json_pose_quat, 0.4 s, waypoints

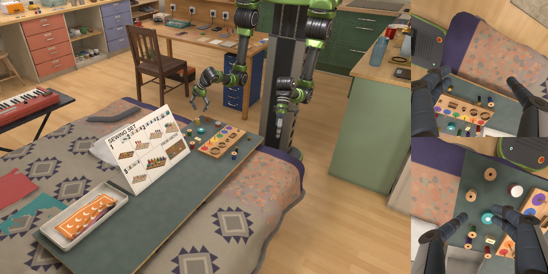R 484 -296 129, 0 0 -100, -37 93 1, 41, tips 0 -30 145, 12 28 146, -12 29 147. L 517 230 177, 1 0 -100, 94 34 1, 100, tips 0 59 146, 12 -58 146, -12 -58 146. Base. Camera 1828 671 1042, -68 -47 -56, -56 83 -1
{"right": {"position": [0.484, -0.296, 0.129], "rotation": [0.001, 0.187, -0.982, -0.003], "gripper": 0.041, "thumb": [0.000, -0.030, 0.145], "index": [0.012, 0.028, 0.146], "middle": [-0.012, 0.029, 0.147]}, "left": {"position": [0.517, 0.230, 0.177], "rotation": [0.004, 0.575, 0.818, 0.002], "gripper": 0.100, "thumb": [0.000, 0.059, 0.146], "index": [0.012, -0.058, 0.146], "middle": [-0.012, -0.058, 0.146]}, "base": [0.000, 0.000, 0.000]}

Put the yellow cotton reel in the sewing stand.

{"right": {"position": [0.479, -0.325, 0.075], "rotation": [0.000, 0.174, -0.985, 0.000], "gripper": 0.044, "thumb": [0.000, -0.031, 0.146], "index": [0.012, 0.030, 0.146], "middle": [-0.012, 0.030, 0.147]}, "left": {"index": [0.012, -0.058, 0.147], "middle": [-0.012, -0.058, 0.147]}}
